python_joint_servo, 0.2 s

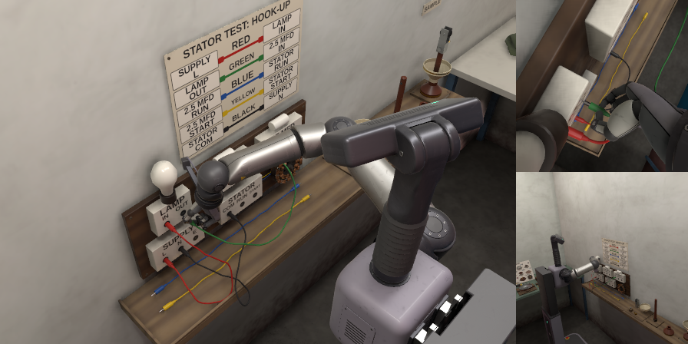R joints 104 19 75 89 92 72 0, 545 65 209, 39 62 -68, -12 -70 -70, 1, tips 13 30 90, 15 48 92, 6 38 52, -9 36 47. Torso joints 822. Base. Camera -167 515 1181, 52 -50 -70, -70 -71 -1
arm.servo_j([1.822, 0.336, 1.313, 1.550, 1.612, 1.252, 0.000])
arm.gripper.move(0.001)
arm.move_thumb(0.013, 0.030, 0.090)
arm.move_index(0.015, 0.048, 0.092)
arm.move_middle(0.006, 0.038, 0.052)
arm.move_ring(-0.009, 0.036, 0.047)
torso.move(0.822)
base.move(0.000, 0.000, 0.000)

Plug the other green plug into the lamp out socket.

arm.servo_j([1.823, 0.337, 1.314, 1.552, 1.612, 1.252, 0.001])
arm.gripper.move(0.000)
arm.move_thumb(0.017, 0.047, 0.079)
arm.move_index(0.019, 0.031, 0.080)
arm.move_middle(0.006, 0.037, 0.053)
arm.move_ring(-0.009, 0.036, 0.046)
